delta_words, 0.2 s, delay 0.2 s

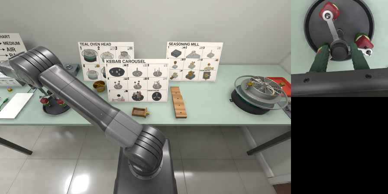R -609 587 535, 0 100 -1, -70 -1 -71, 40. Base. Head 0 50. Camera 1577, 0 77 64, 100 0 0

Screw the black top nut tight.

R right 0 tipaway 0 close 13 B500500500
